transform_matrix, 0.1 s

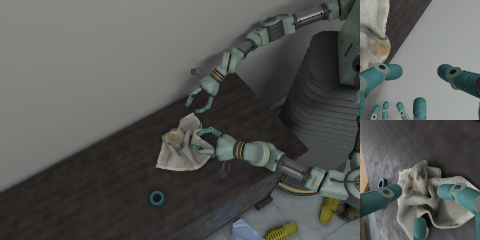R 657 274 957, 53 63 -56, -36 -43 -83, 50, tips 0 -33 147, 28 16 147, -28 16 147. L 581 477 1019, 93 -14 -34, 32 75 57, 49, tips 0 33 147, 28 -17 147, -28 -17 147. Camera 462 896 1908, 20 -48 -85, -96 -26 -9
right matrix: 0.767 -0.357 0.533 0.657 -0.642 -0.431 0.634 0.274 0.003 -0.828 -0.560 0.957; gripper: 0.050; thumb: 0.000 -0.033 0.147; index: 0.028 0.016 0.147; middle: -0.028 0.016 0.147
left matrix: -0.181 0.323 0.929 0.581 0.643 0.753 -0.137 0.477 -0.744 0.573 -0.344 1.019; gripper: 0.049; thumb: 0.000 0.033 0.147; index: 0.028 -0.017 0.147; middle: -0.028 -0.017 0.147

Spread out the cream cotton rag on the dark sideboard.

right matrix: 0.767 -0.357 0.533 0.657 -0.642 -0.431 0.634 0.274 0.003 -0.829 -0.560 0.957; thumb: 0.000 -0.034 0.147; index: 0.028 0.017 0.147; middle: -0.028 0.017 0.147
left matrix: -0.435 0.314 0.844 0.596 0.564 0.825 -0.016 0.478 -0.702 0.469 -0.536 0.968; gripper: 0.050
